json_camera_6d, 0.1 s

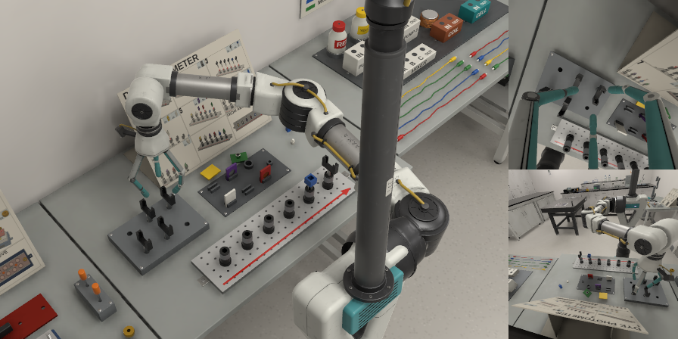R -242 41 1678, 1 67 74, 76 -49 43, 68, tips 0 -40 199, 35 20 199, -35 20 199. Base. Camera 1406, 0 -67 -75
{"arm": {"position": [-0.242, 0.041, 1.678], "rotation": [-0.653, -0.559, 0.510, 0.757, -0.488, 0.434], "gripper": 0.068, "thumb": [0.000, -0.040, 0.199], "index": [0.035, 0.020, 0.199], "middle": [-0.035, 0.020, 0.199]}, "base": [0.000, 0.000, 0.000]}

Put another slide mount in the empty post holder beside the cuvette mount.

{"arm": {"position": [-0.242, 0.047, 1.685], "rotation": [-0.660, -0.555, 0.507, 0.752, -0.492, 0.439], "gripper": 0.065, "thumb": [0.000, -0.038, 0.199], "index": [0.033, 0.019, 0.199], "middle": [-0.033, 0.019, 0.199]}, "base": [0.000, 0.000, 0.000]}
